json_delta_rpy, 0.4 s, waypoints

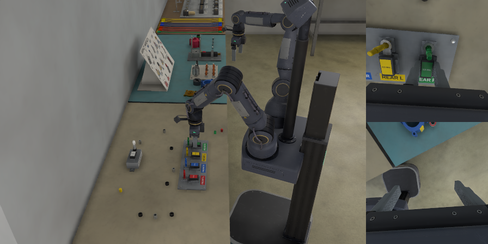R 377 -389 246, 0 0 -100, 0 -100 0, 110. L 377 228 32, 0 0 -100, 34 -94 0, 25. Base. Camera -231 1576 1177, 37 -74 -57, -90 -43 -3

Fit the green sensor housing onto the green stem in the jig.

{"right": {"position": {"x": 0.0, "y": 0.1, "z": -0.1}, "rotation": {"roll": 0.0, "pitch": -0.1, "yaw": 0.0}}, "left": {"position": {"x": -0.9, "y": -0.1, "z": -0.5}, "rotation": {"roll": 0.1, "pitch": 0.1, "yaw": 0.0}, "grip": 0.33}}
